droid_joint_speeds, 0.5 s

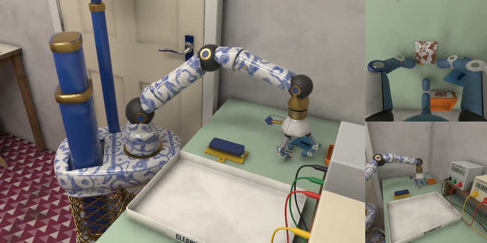R joints 2 47 -52 68 36 76 -72, 567 -279 9, 6 -5 -100, 92 40 4, 48, tips 0 -32 132, 28 16 133, -27 16 133. Torso joints 291. Base. Camera 53 -1119 698, 13 84 -52, 99 -16 -1

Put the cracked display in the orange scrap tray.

[-0.01, 0.00, 0.01, 0.04, 0.00, -0.04, -0.01, 0.66, 0.000, 0.000, 0.000, 0.000, 0.000, 0.000, 0.000, 0.000, 0.000, 0.000, 0.000, 0.000, 0.000]
